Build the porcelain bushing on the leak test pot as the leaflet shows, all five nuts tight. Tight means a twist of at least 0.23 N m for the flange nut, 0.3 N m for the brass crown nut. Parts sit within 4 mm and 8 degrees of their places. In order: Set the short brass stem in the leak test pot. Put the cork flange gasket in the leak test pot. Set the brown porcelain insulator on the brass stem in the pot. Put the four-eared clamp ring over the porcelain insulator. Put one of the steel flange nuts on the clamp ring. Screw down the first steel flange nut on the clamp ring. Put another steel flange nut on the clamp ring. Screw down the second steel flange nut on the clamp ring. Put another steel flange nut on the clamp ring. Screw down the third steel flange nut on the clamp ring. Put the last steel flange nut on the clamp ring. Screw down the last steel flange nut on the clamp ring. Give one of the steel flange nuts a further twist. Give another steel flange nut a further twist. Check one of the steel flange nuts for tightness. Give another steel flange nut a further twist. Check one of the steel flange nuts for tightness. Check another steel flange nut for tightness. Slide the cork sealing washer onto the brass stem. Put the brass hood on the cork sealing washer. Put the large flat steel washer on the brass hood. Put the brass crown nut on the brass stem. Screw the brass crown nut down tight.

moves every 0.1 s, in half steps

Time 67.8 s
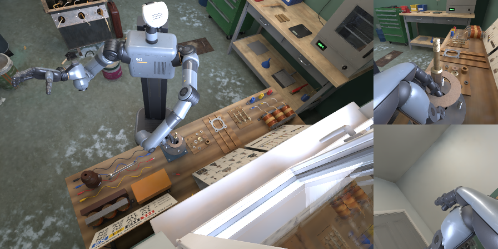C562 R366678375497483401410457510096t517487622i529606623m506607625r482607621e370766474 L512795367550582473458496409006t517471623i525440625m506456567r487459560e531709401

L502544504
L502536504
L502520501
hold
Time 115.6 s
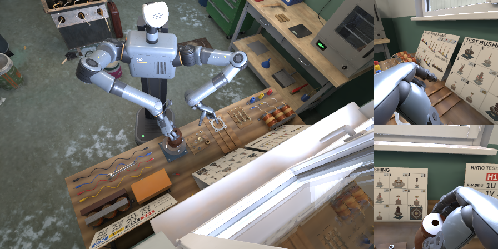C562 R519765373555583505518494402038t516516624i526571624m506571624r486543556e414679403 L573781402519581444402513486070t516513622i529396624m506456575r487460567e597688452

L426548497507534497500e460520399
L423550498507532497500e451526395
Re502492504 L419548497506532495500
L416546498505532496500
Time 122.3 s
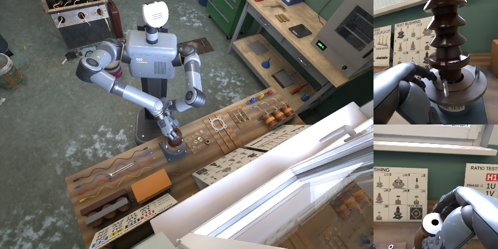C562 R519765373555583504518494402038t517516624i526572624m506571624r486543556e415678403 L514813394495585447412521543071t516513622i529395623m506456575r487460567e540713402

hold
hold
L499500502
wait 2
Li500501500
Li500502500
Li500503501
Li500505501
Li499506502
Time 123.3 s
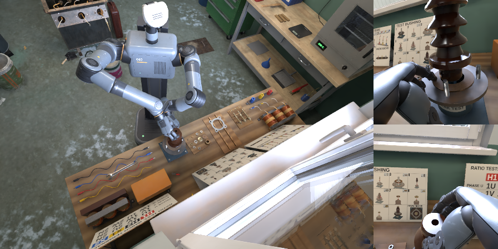C562 R519765373555583504518494402038t517516624i526572624m506571624r486543556e415678403 L515813394495585447412521543070t516513622i529396623m506456575r487460567e540713402

Li499508502
Li499508502
Li499509502
Li499509502
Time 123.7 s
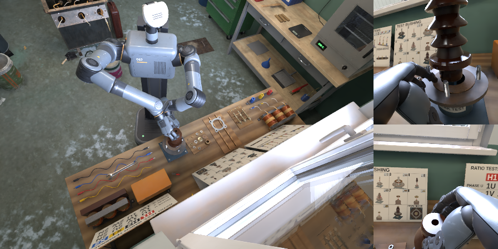C562 R519765373555583504518494402038t517516624i526572624m506571624r486543556e415678403 L515813394495585447412522543069t516513622i529399624m506456575r487460567e540713402

Li499510502
Li499510502
Li499510502
hold
Li499509502
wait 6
L499504502
hold
L502504501
hold
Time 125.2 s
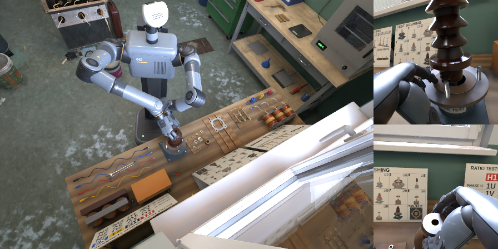C562 R519765373555583504518494402038t517516624i526572624m506571624r486543556e415678403 L515813394495584447412522543068t516513622i528402626m506456575r487460567e540713402

L500502503
L501500503
Rt504540487i499481494m499485495 L503494509
L507486522
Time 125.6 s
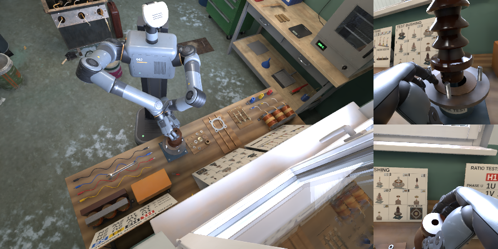C562 R519765373555583504518494402038t517516624i526572624m506571624r486543556e415678403 L516812394495585447413522543066t516513622i528406626m506456575r487460567e541712402

L515484537
L521486546i501493499
L518490544i501487497
L513492534i501487497e491500499
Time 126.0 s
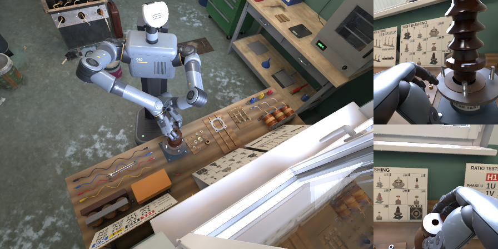C562 R519765373555583504518494402038t517516624i526572624m506571624r486543556e415678403 L520809403494585447412521543068t516513622i528402626m506456575r487460567e542712402

L508496520e487498498
hold
hold
hold
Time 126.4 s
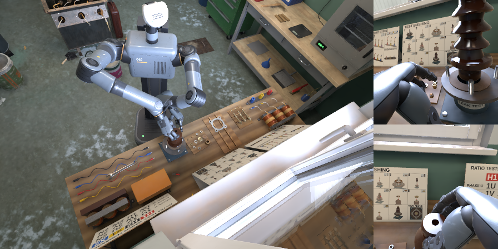C562 R519765373555583505518494402038t517516624i526572624m506571624r486543556e415678403 L521809405494585447412521543071t516513622i529395624m506456575r487460567e540712402

hold
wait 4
L486504500
L472510498
L463512497e468512497
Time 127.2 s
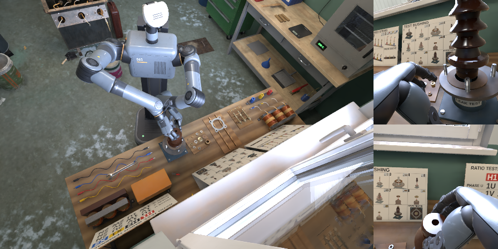C562 R519765373555583505518494402038t517516624i526572624m506571624r486543556e415678403 L518810405495585447412521543071t516513622i529395624m506456575r487460567e539713402

L462512495e467514499
L462512495e471514499
L465512495e477516501
L478510490
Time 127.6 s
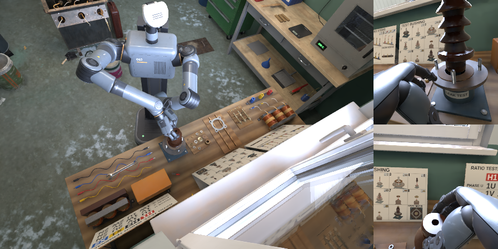C562 R519765373555583505518494402038t517516624i526572624m506571624r486543556e415678403 L510813404495585447412521543071t516513622i529395624m506456575r487460567e532716402

L490506486
L496502485
L499500487
L500500490
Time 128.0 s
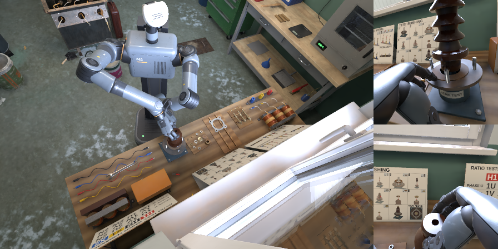C562 R519765373555583505518494402038t517516624i526572624m506571624r486543556e415678403 L509814401495585447412521543071t516513622i529395624m506456575r487460567e532716402

Rt506540487i499480494m499484494 L500500490
hold
hold
hold
hold
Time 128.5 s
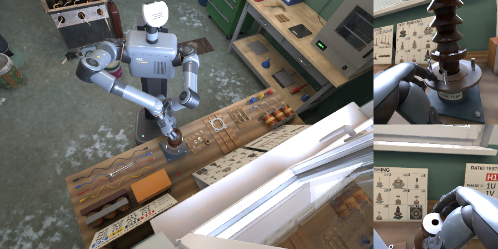C562 R519765373555583504518494402038t517516624i526572624m506571624r486543556e415678403 L509814399495585447412521543071t516513622i529395624m506456575r487460567e533715402

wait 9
Li500499499
hold
hold
Li500500501
hold
hold
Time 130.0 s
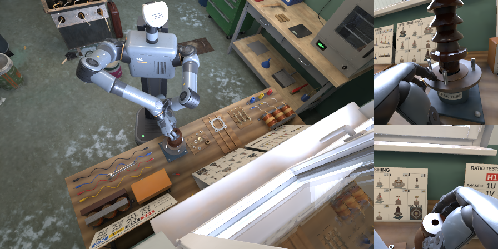C562 R519765373555583504518494402038t517516624i526572624m506571624r486543556e415678403 L509814399494585447412521543072t516513622i529394623m506456575r487460567e533715402

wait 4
L498498499
L498498496
L499500494
L499500494
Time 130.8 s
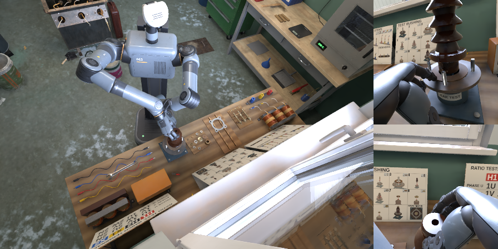C562 R519765373555583504518494402038t517516624i526572624m506571624r486543556e415678403 L509814399495585447412521543071t516513622i529395624m506456575r487460567e533715402

hold
hold
hold
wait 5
R498496503 L501498513
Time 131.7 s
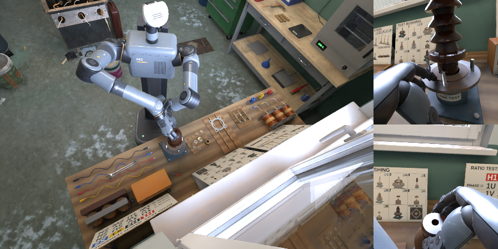C562 R519765373555583504518494402038t517516624i526572624m506571624r486543556e415678403 L509814398494585447412521543071t516513622i529395624m506456575r487460567e533715401

R499496504 L505494528
L518486537
L530480541e501488498
L529480535e500490500
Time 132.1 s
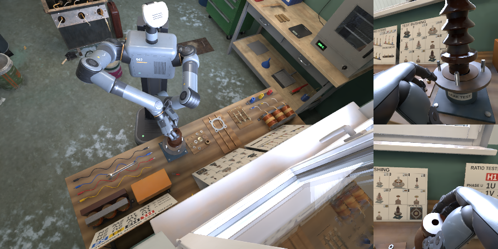C562 R519765374555583504517494402038t517516624i526572624m506571624r486543556e415678403 L514811406494585448412521543071t516513622i529395624m506456575r487460567e533714401

L522484528e502496501
L511492515e500496500
L504498505
hold
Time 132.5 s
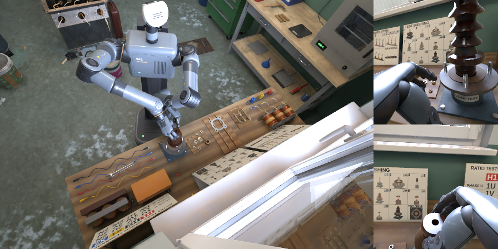C562 R519765374555583504518494402038t517516624i526572624m506571624r486543556e415678403 L516809408494585447412521543071t516513622i529395624m506456575r487460567e533713401

hold
hold
Rt507540487i499481495m499484494
R499494504
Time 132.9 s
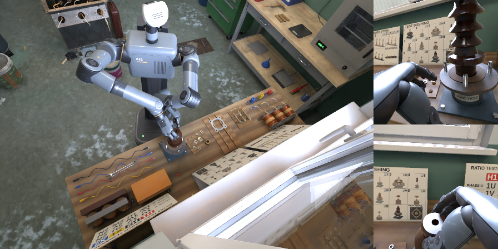C562 R519765374555583504518494402038t517517624i526572624m506571624r486543556e415678403 L516809409494585448412521543071t516513622i529395624m506456575r487460567e533713401

hold
R499494504
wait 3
R499498502
R499502502
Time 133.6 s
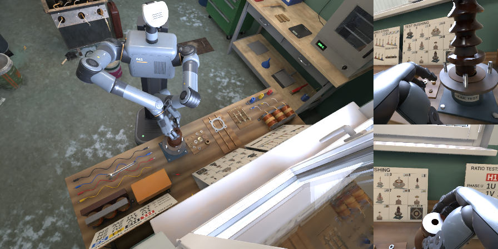C562 R519765374555583504518493402038t518517624i526572624m506571624r486543556e415678403 L516809408495585448412521543071t516513622i529395624m506456575r487460567e533713401

R498506503
R498508503
R499508502
R499506502
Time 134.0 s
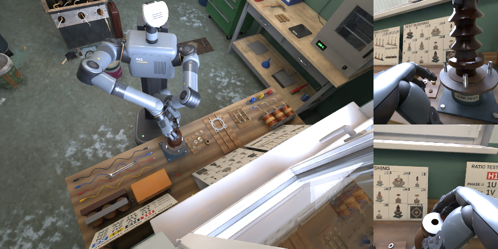C562 R519768374555583504518493402038t518517624i526572624m506571624r486543556e415680402 L516809408495585448412521543071t516513622i529395624m506456575r487460567e533713401

hold
hold
hold
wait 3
Rt505540487i499480494m499484494
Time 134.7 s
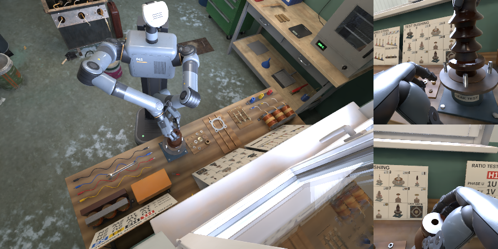C562 R519769374555583504518493402038t518517624i526572624m506571624r486543556e415681402 L516809408495585448412521543071t516513622i529395624m506456575r487460567e533713401

hold
hold
hold
hold
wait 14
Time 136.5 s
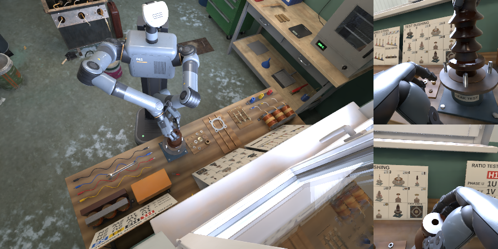C562 R519769374555583504518493402038t517517624i526572624m506571624r486543556e415681402 L516809409495585448412521543071t516513622i529395624m506456575r487460567e533713401

L514498507499494502500
L534498514500488503500
L557496523502478504500
L575496528503470507500
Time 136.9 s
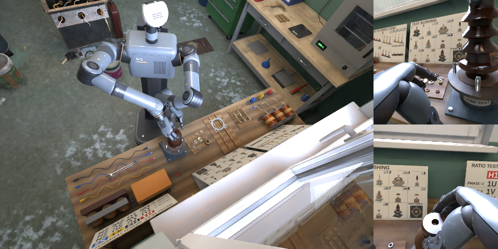C562 R519769374555583504518493402038t517517624i526572624m506571624r486543556e415681402 L523809411498585448408519535071t516513622i529395624m506456575r487460567e538713402

L586496531503468507500
L589494533503466507500
L591494534503464507500
L591494534503464507500
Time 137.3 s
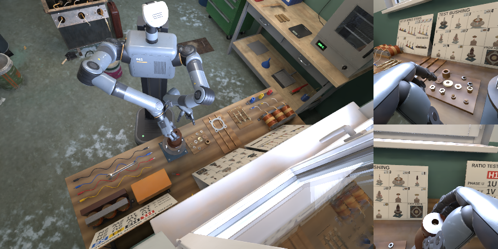C562 R519769374555583504518494402038t517517624i526572624m506571624r486543556e415681402 L543808418506586450401513511071t516513622i529395624m506456575r487460567e554709405

L593494535503464507500
L593494535501464508500
L591494534500464507500
L591494534501466506500e585454564
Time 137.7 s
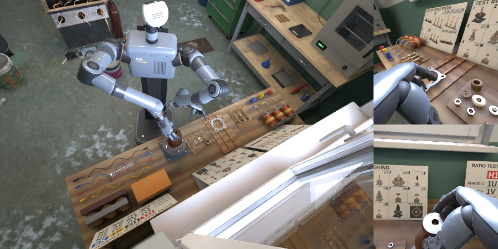C562 R519769374555583504518494402038t517517624i526572624m506571624r486543556e415681402 L563807425513587453401507484071t516513622i529395624m506456575r487460567e571701413

L588494532500466507500e612460605
L586494533500466507500e626474651
L588494534500466507500e613478681
L591496534497466508500e580486690
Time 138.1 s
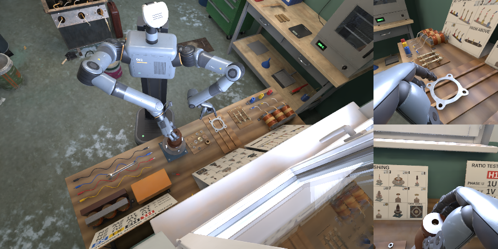C562 R519769374555583504518494402038t517517624i526572624m506571624r486543556e415681402 L583806432520589458408501460071t516513622i529395624m506456575r487460567e595694443

L584508529497468508500e545496653
L573522521499472504500e521508593
L549540510500482503500e506520512
R498496499503500500500 L524556500e500532458
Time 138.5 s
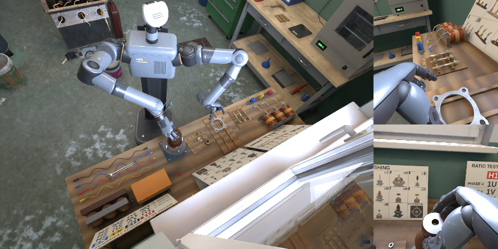C562 R519768374555583504518493402038t516517624i526572624m506571624r486543556e415681402 L599811437524589462418497443071t516513622i529395624m506456575r487460567e602695464

L507554493500498500500e498538450
R497496500 L501542496e500534468
L499522502
hold
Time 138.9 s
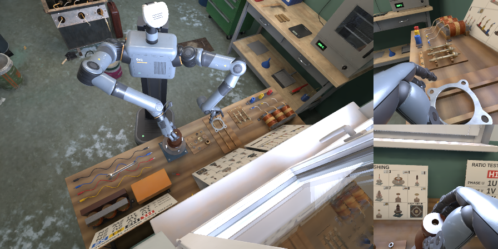C562 R519769374555583505518494402038t516517624i526572624m506571624r486543556e415681402 L600821435524589462419497442071t516513622i529395624m506456575r487460567e601702456

hold
hold
hold
hold
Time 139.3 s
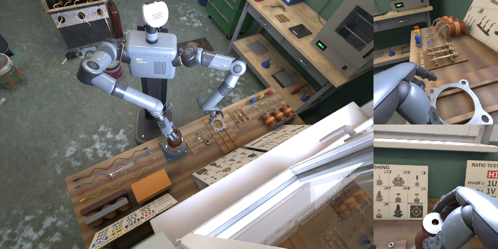C562 R519769374555583505518494402038t516517624i526572624m506571624r486543556e415681402 L600821435524589462419497442071t516513622i529395624m506456575r487460567e601702456

hold
hold
R498496503
R498502503
R499506502t507540487i499480494m499483494
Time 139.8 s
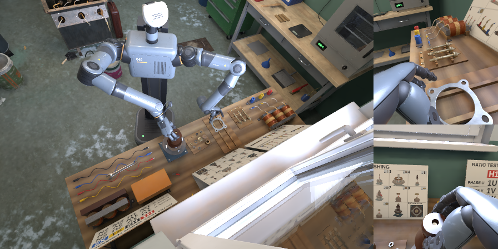C562 R519770374555583505518494402038t516517624i526572624m506572624r486543556e415681402 L600821435524589462419497442071t516513622i529395624m506456575r487460567e601702456

R499506502501500498500
R499506504
R498506503503500500500
R498506503
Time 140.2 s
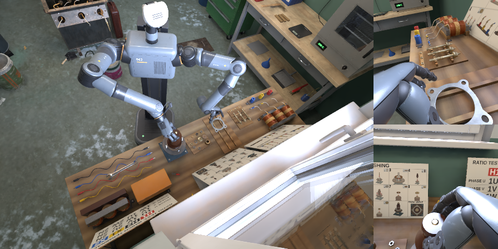C562 R519772374556583505518495402038t517517624i526572624m506571624r486543556e415683401 L600821435524589462419497442071t516513622i529395624m506456575r487460567e601702456

R498508503
R499508504
R499506504503500500500
R499506504504500498500
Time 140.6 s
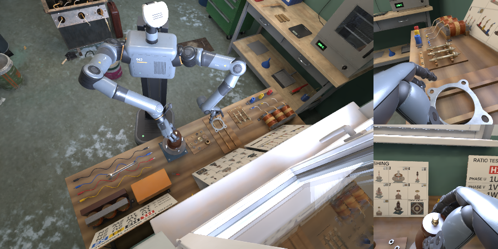C562 R519774374556583506518495402038t516517624i526572624m506572624r486543556e416685400 L600821435524589462419497442071t516513622i529395624m506456575r487460567e601702456

R499508504
R499508504
R498506503
hold
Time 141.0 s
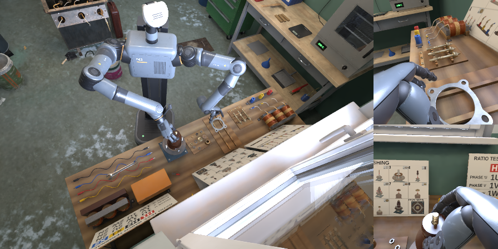C562 R519776374556582506518495402038t517517624i526572624m506572624r486543556e415688400 L600821436524589462419497442071t516513622i529395624m506456575r487460567e601702456

hold
R499496502
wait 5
Rt508540487i499481494m499483494
hold
hold
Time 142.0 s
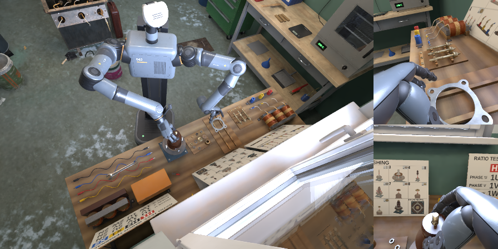C562 R519776374556582506518495402038t517517624i526572624m506571624r486543556e415687400 L600821435524589462419497442071t516513622i529395624m506456575r487460567e601702456

Ri499481495m499483495
hold
hold
hold
hold
hold
hold
Ri499480494m499483494
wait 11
R499500504t505527494i500487497m499489497
R499498504t501506499i500497499m500497499
Rt500499500i500501500m500501500
Rt500499500i500501500m500501500
Rt501499500i500502500m500501500
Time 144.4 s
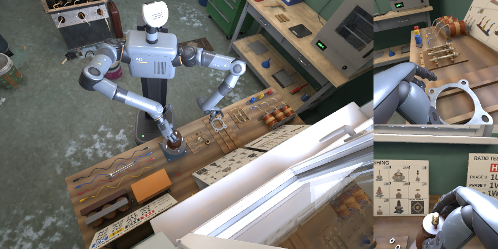C562 R519776375556582506518495402043t516514624i526574624m506574624r486543556e416687400 L600821435524589462419497442071t516513622i529395624m506456575r487460567e601702456

Rt501498500i500502500m500502500
Rt501494500i501506500m500506500r500499502
Rt500492500i501511500m500512500r500499505
Rt500495500i501509500m500510500r500500506
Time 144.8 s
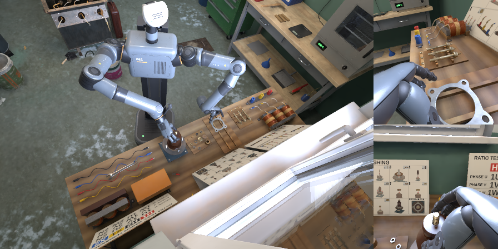C562 R519776375556582507518496402054t517509624i527581625m506580624r487542558e416687400 L600821436524589462419497442071t516513622i529395624m506456575r487460567e601702456

Ri500504500m500505500r500499505
R496496499t500499500i500501500m500502500r500499505
R490484498i500501500
R482468497t500497500i500503500m500503500r500499503
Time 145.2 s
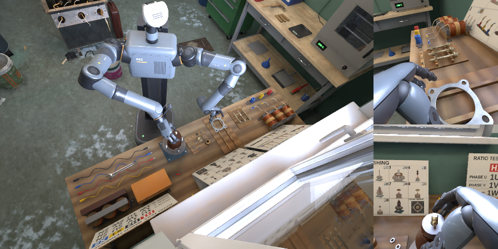C562 R518774375556582507518496402062t517507624i527586625m506586624r487541565e414686400 L600821436524589462419497442071t516513622i529395624m506456575r487460567e601702456

R475452497t500498500
R465442498500502500500t500497500i500504500m500504500
R451436493500508500500t500497500
R436442487500514500500
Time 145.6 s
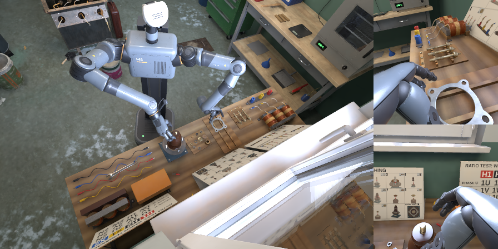C562 R511762374557582505515496401069t517504624i527590625m506590624r487540566e406677405 L600821436524589462419497442071t516513622i529395624m506456575r487460567e601702456

R423466481501524498500i500501500e441474532
R417488476502532497500e443492526
R415496472502536497500e444500524
R415498472501536498500e448502525
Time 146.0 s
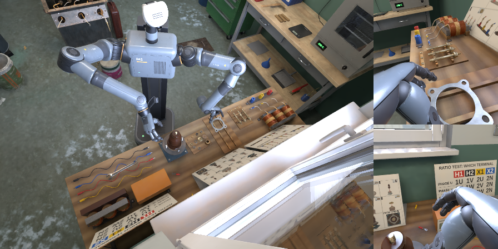C562 R493757368558581493493497400071t517502624i528591625m506591624r487540566e394674412 L600821436524589462419497442071t516513622i529395624m506456575r487460567e601702456

R413498474501536498500e452502527
R413496474501536498500e453502528
R415496475501534498500e458502529
R415498475499534497500e461502529
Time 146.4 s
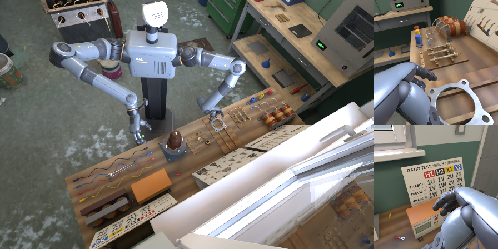C562 R474756363556580479467498406071t517502624i528591625m506591624r487540566e383674418 L600821436524589462419497442071t516513622i529395624m506456575r487460567e601702456

R415496472500536497500
R416496473501536498500
R416496473501534498500
R416496473500534497500
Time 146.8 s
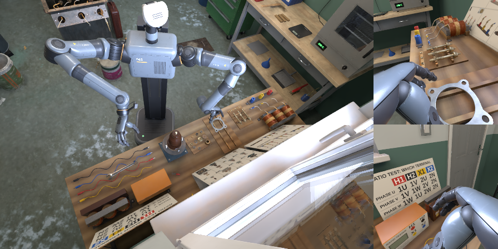C562 R456756357550579465444499417071t517502624i528591625m506591624r487540566e375676425 L600821436524589462419497442071t516513622i529395624m506456575r487460567e601702456

R415496475500536497500e477504523
R417496476500536497500e481502521
R421496474500534497500e482504519
R428498477498530499500e486506517
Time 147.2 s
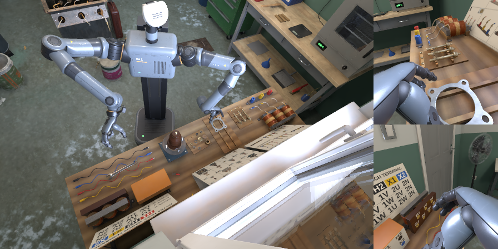C562 R437755351541577452424500435071t517502624i528591625m506591624r487540566e370677430 L600821436524589462419497442071t516513622i529395624m506456575r487460567e601702455

R444496483498524499500
R464496489500516500500
R483498493500508500500
hold
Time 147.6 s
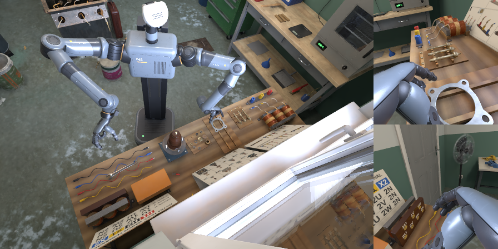C562 R428754348535577447416501445071t517502624i528591625m506591624r487540566e368678432 L600820436524589462419497442071t516513622i529395624m506456575r487460567e601702456

hold
hold
hold
R499500502
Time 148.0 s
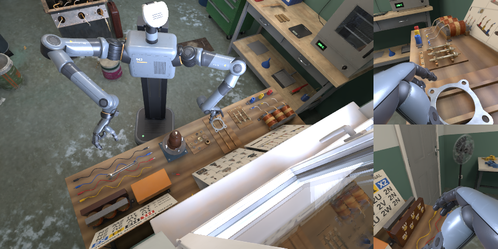C562 R428754348535577447416500445071t517502624i528591625m506591624r487540566e369678432 L600821436524589462419497442071t516513622i529395624m506456575r487460567e601702456

R500502500
hold
hold
hold
hold
